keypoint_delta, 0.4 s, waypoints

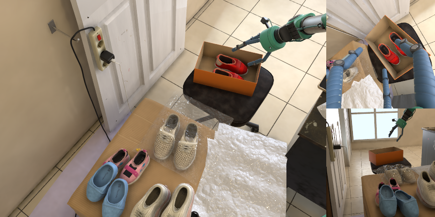R 354 1240 1042, -57 79 24, 37 -2 93, 110. Camera 1479, -1 86 51, 100 1 0

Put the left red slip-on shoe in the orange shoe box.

done
